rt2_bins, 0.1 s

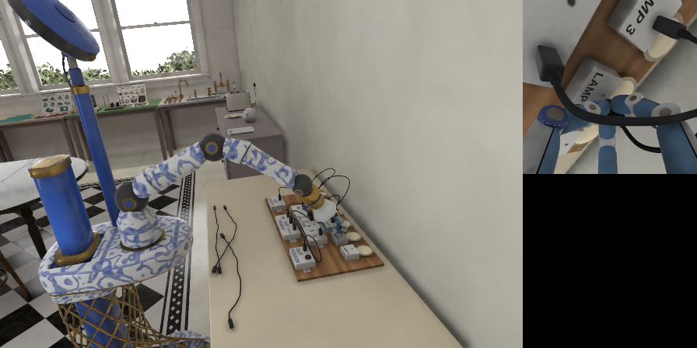R 784 -80 65, 56 4 -83, 82 9 56, 5, tips 0 -8 145, 11 3 144, -11 3 145. Base. Camera 387 -1110 750, 11 92 -38, 98 -15 -9

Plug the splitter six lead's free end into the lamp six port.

0 128 128 128 128 128 128 255 128 128 128 128 128 128 128 128 128 128 128 128
